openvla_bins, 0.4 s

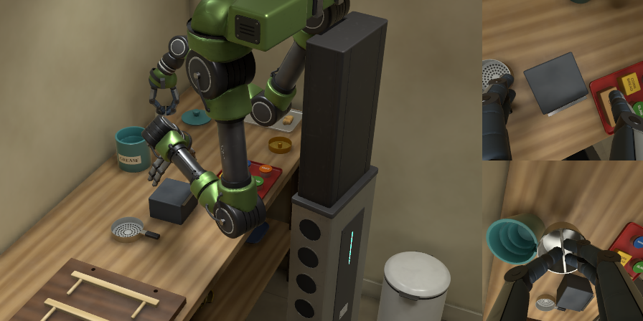R -251 -168 2331, 1 83 55, 100 -5 6, 0, tips 0 -8 145, 12 9 146, -12 9 146. L -202 26 2109, -17 59 79, 77 -42 47, 126, tips 0 75 145, 12 -74 147, -12 -74 147. Base. Camera 1355, 0 -83 -56

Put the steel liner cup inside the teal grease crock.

72 139 122 129 126 126 0 128 128 128 128 128 128 128 128 128 128 128 128 128 128 128 255 128 128 128 128 128 128 128 128 128 128 128 128
